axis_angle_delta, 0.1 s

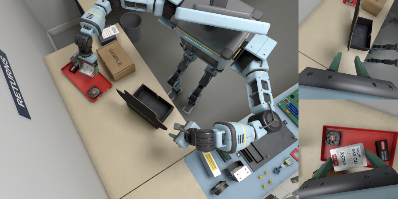R 585 -455 933, 30 8 -95, 25 -97 0, 99. L 579 182 1076, 1 -52 -85, -100 -1 -1, 40. Base. Camera 789 204 1958, -27 -23 -94, -65 76 0

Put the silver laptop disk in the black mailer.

right position: 0.0 0.0 0.0; rotation: 0.82 0.56 0.08 0.3; gripper: 9.3
left position: 0.0 0.0 0.0
base: 0.0 0.0 0.0
